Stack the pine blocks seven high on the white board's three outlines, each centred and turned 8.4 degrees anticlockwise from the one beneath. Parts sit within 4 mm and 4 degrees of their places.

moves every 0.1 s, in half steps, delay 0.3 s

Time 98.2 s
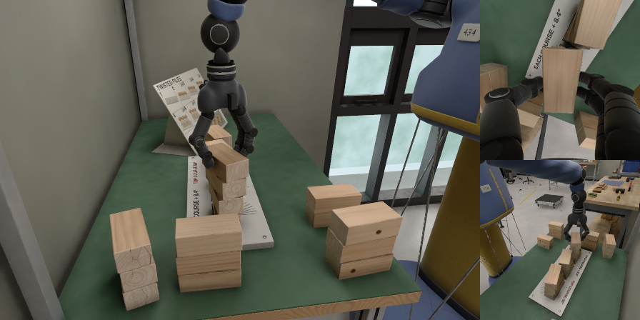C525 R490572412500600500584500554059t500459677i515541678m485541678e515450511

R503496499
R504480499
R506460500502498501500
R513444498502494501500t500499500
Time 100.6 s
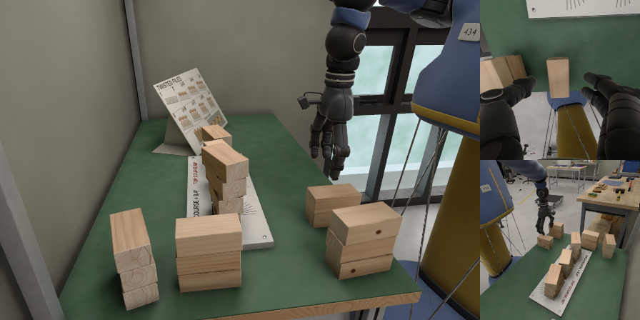C525 R553578414499600500494500600085t500445677i515553678m485553678e517443503

R508520500
R504510499500498500500
hold
hold
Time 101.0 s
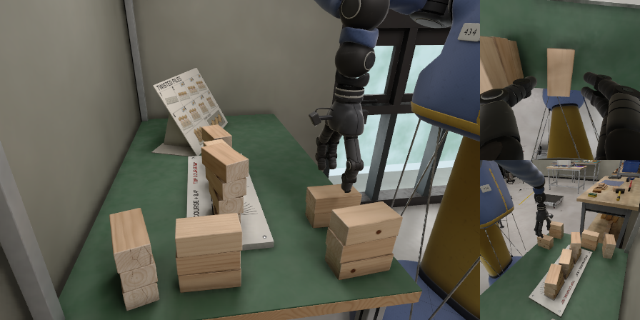C525 R558585414499600500486500599085t500445677i515553678m485553678e516448498

hold
R501510498t500505500i500495500m500495500
R501524496
R503536497t500505500i500495500m500495500
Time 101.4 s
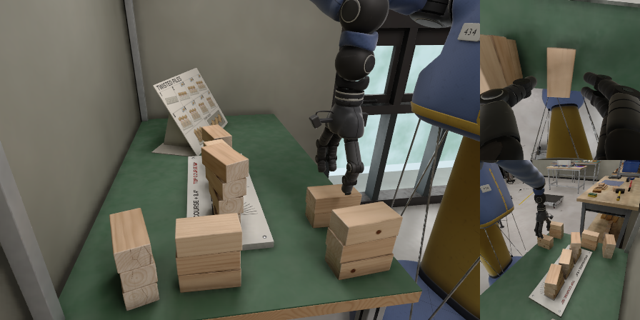C525 R559586414500600500485500599085t500445677i515553678m485553678e515449497

R503538497t500505500i500495500m500495500
R503536499t500505500i500495500m500495500
R503532499t500505500i500495500m500495500
R503522499500502500500t500505500i500495500m500495500
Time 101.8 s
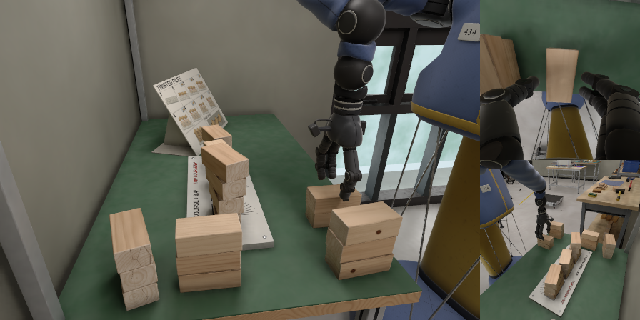C525 R558592413500600500485500599075t500450677i515548678m485548678e514453496

R503514499t500505500i500495500m500495500
R502508501t500505500i500495500m500495500
Rt500505500i500495500m500501500
R503500499t500505500i500499500m500501500
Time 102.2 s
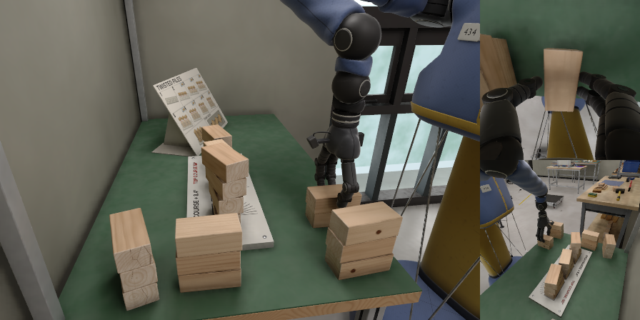C525 R558599413500600500486500599063t500457677i515542678m485542678e513459494

Rt500505499i500496499m500496500
Rt500509498i500491498m500491499
Rt500513496i500487497m500488498
R502494501
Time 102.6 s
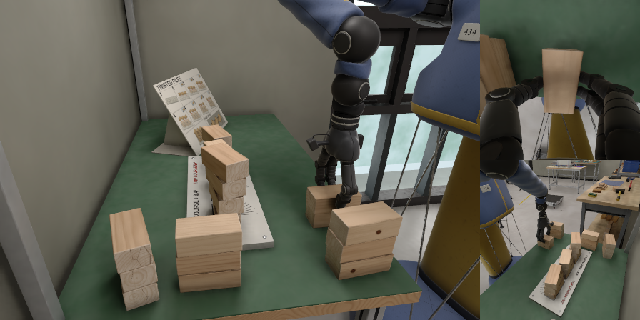C525 R558600413500600500486500599057t500461677i515540679m485541678e513460494

R499478502t500514497i500487498m500489498e502482513
R493460502500504500500e506466521
R479448508500510500500m500489498
R464442516500518500500
R442440526500528500500
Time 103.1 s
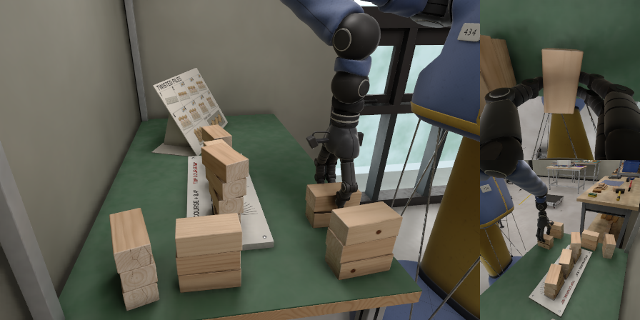C525 R558597414500600500486500599055t500462676i515539678m485539678e513459495

R423440533500534500500
R413442538500538500500
R413442538502540501500e514468582
R415442537502540501500e516470570
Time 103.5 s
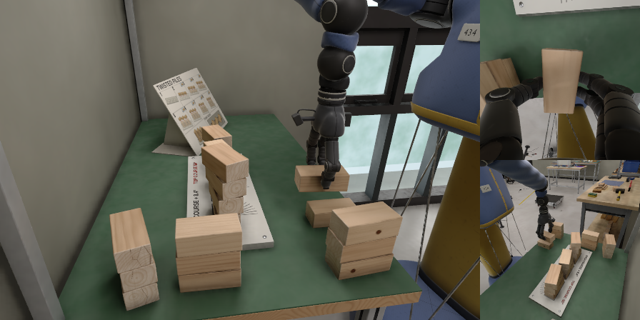C525 R548586418500600499502501600055t500461676i515538678m485539678e515451506

R415442537502538501500e517476566
R413444538502538501500e516482564
R413446538501540503500e516486555
R415452537501540503500e514488548
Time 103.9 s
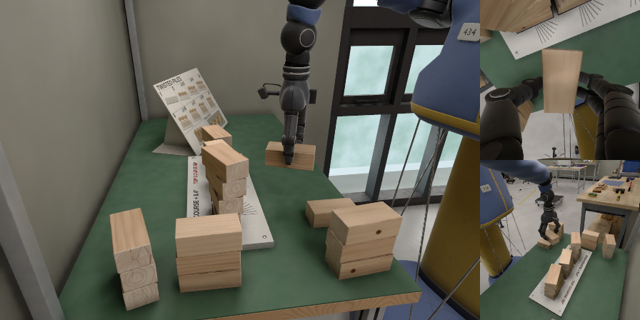C525 R529574427500600499530500595055t500461676i515538678m485539678e518444523

R415458537502540501500e512492541
R413458538502540501500e510494535
R415462537501538503500e508498528
R421466532501534503500e506500523
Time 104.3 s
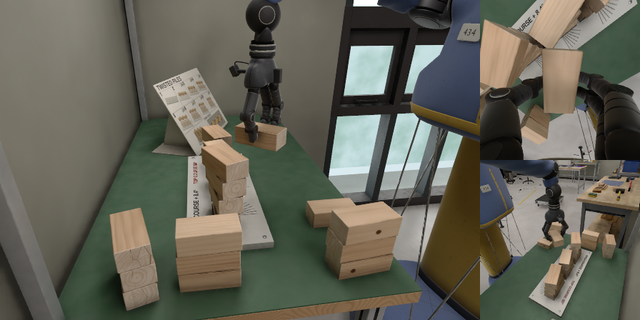C525 R510563435500600499557500582055t500461676i515538678m485539678e522441535

R430474531501532503500e504502516
R449488522501524503500e501506511
R471502514501514503500e497512503
R486510506501508503500e496514501
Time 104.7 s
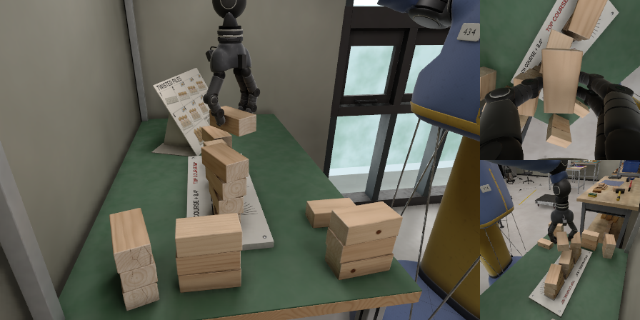C525 R492556443501600500577500564055t500461676i515538678m485539678e524439542

R493512502500506500500e496512501
R497506501500502500500
hold
hold
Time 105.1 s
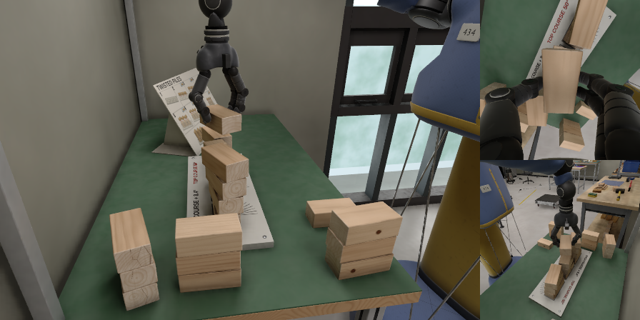C525 R486558446500600500583500556055t500461676i515538678m485539678e524441543

hold
hold
hold
R503494497
hold
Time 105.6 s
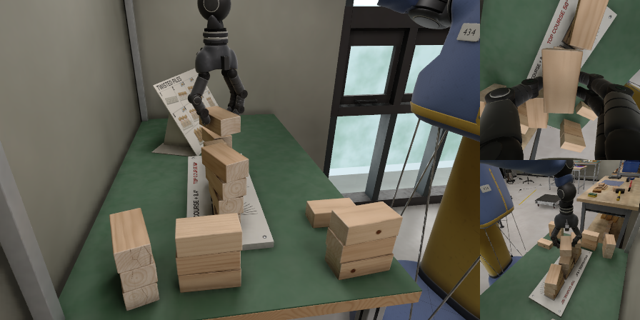C525 R485558447500600500583500555055t500461676i515538678m485539678e524441543

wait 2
R503512499500502500500
R503528497500504500500
R503544497
R504548499
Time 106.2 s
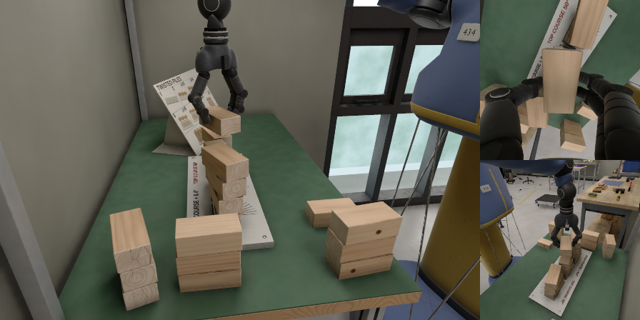C525 R485558446500600500583500555055t500461676i515538678m485539678e524441543

R504542501
R504532499
R503520499
R503510499
